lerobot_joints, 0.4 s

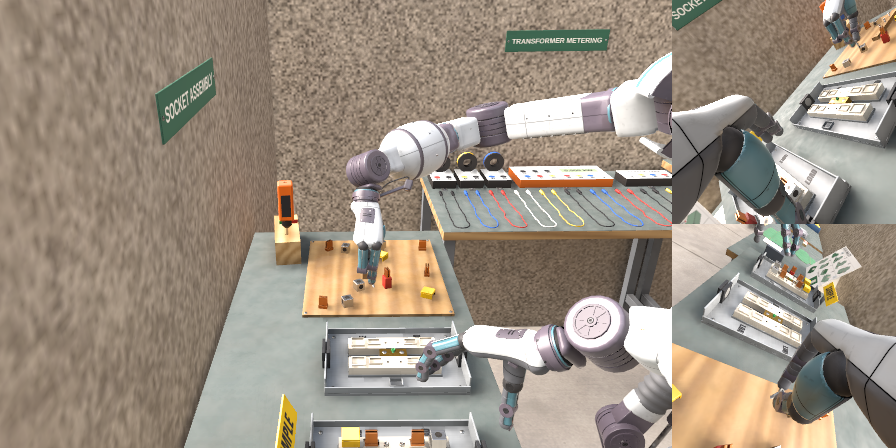R joints 88 41 -80 88 102 -60 -47, 723 -92 940, -1 -1 -100, 8 100 -1, 0, tips 21 46 153, 24 73 155, 9 55 91. L joints 62 89 -70 131 25 -26 49, 557 345 970, 31 -4 -95, -84 45 -30, 119, tips 22 14 152, 30 -130 154, 6 -130 154. Torso joints 514. Base. Camera 698 1068 1592, 9 -91 -41, -100 -9 -1
{"right_j1.pos": 88.3, "right_j2.pos": 41.2, "right_j3.pos": -79.9, "right_j4.pos": 88.2, "right_j5.pos": 101.7, "right_j6.pos": -59.6, "right_j7.pos": -47.3, "right_grip.pos": 0, "right_thumb_x.pos": 21.3, "right_thumb_y.pos": 45.6, "right_thumb_z.pos": 153.0, "right_index_x.pos": 24.0, "right_index_y.pos": 72.7, "right_index_z.pos": 155.2, "right_middle_x.pos": 8.9, "right_middle_y.pos": 54.7, "right_middle_z.pos": 90.7, "left_j1.pos": 62.0, "left_j2.pos": 89.4, "left_j3.pos": -70.0, "left_j4.pos": 130.9, "left_j5.pos": 25.4, "left_j6.pos": -26.0, "left_j7.pos": 49.4, "left_grip.pos": 100, "left_thumb_x.pos": 21.5, "left_thumb_y.pos": 13.6, "left_thumb_z.pos": 151.9, "left_index_x.pos": 29.9, "left_index_y.pos": -129.6, "left_index_z.pos": 153.6, "left_middle_x.pos": 5.8, "left_middle_y.pos": -130.2, "left_middle_z.pos": 154.5, "t1.pos": 513.9, "forward.pos": 0.0, "left.pos": 0.0, "turn_left.pos": 0.0}

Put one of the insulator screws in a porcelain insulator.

{"right_j1.pos": 89.6, "right_j2.pos": 33.9, "right_j3.pos": -82.4, "right_j4.pos": 89.7, "right_j5.pos": 96.2, "right_j6.pos": -56.2, "right_j7.pos": -37.3, "right_grip.pos": 0, "right_thumb_x.pos": 21.4, "right_thumb_y.pos": 46.6, "right_thumb_z.pos": 152.8, "right_index_x.pos": 23.9, "right_index_y.pos": 71.7, "right_index_z.pos": 154.9, "right_middle_x.pos": 8.9, "right_middle_y.pos": 54.7, "right_middle_z.pos": 90.6, "left_j1.pos": 62.0, "left_j2.pos": 89.4, "left_j3.pos": -70.0, "left_j4.pos": 130.9, "left_j5.pos": 25.3, "left_j6.pos": -25.9, "left_j7.pos": 49.5, "left_grip.pos": 100, "left_thumb_x.pos": 21.5, "left_thumb_y.pos": 13.6, "left_thumb_z.pos": 151.9, "left_index_x.pos": 29.9, "left_index_y.pos": -129.6, "left_index_z.pos": 153.6, "left_middle_x.pos": 5.8, "left_middle_y.pos": -130.1, "left_middle_z.pos": 154.5, "t1.pos": 514.0, "forward.pos": 0.1, "left.pos": -0.1, "turn_left.pos": 0.0}
